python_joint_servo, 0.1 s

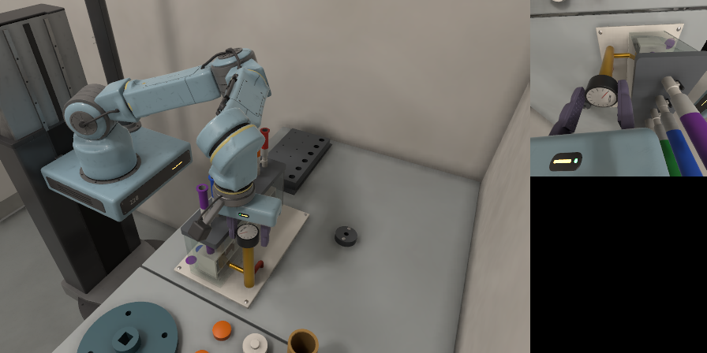R joints -25 72 -93 89 34 115 156, 590 -155 973, 0 0 -100, -98 -18 0, 48. Torso joints 492. Camera 857 -538 1464, -38 69 -62, 88 48 0
arm.servo_j([-0.429, 1.250, -1.631, 1.560, 0.588, 1.999, 2.723])
arm.gripper.move(0.048)
torso.move(0.492)

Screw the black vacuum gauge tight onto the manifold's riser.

arm.servo_j([-0.427, 1.239, -1.618, 1.560, 0.587, 1.980, 2.682])
arm.gripper.move(0.055)
